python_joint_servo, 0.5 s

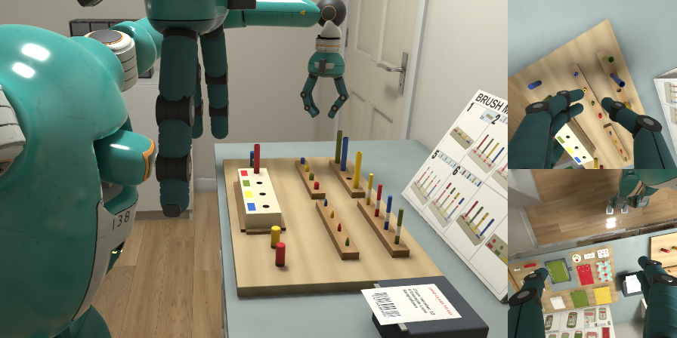R joints 130 104 -72 114 125 -115 -43, 321 -354 373, 0 0 -100, 0 100 0, 126, tips 0 -75 146, 12 74 147, -12 74 147. L joints 102 89 -82 80 -75 90 -9, 508 465 190, 0 -1 -100, 93 -38 0, 25, tips 0 22 145, 12 -20 146, -12 -20 146. Torso joints 448. Base. Camera 378 -688 493, -3 93 -37, 100 4 1
right.servo_j([2.265, 1.812, -1.263, 1.984, 2.183, -2.009, -0.758])
right.gripper.move(0.126)
right.move_thumb(0.000, -0.075, 0.146)
right.move_index(0.012, 0.074, 0.147)
right.move_middle(-0.012, 0.074, 0.147)
left.servo_j([1.780, 1.546, -1.430, 1.390, -1.315, 1.578, -0.152])
left.gripper.move(0.025)
left.move_thumb(0.000, 0.022, 0.145)
left.move_index(0.012, -0.020, 0.146)
left.move_middle(-0.012, -0.020, 0.146)
torso.move(0.448)
base.move(0.000, 0.000, 0.000)

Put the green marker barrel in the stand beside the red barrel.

right.servo_j([2.266, 1.813, -1.263, 1.985, 2.184, -2.010, -0.758])
left.servo_j([1.761, 1.368, -1.478, 1.012, -1.324, 1.553, -0.365])
left.move_middle(-0.012, -0.021, 0.146)
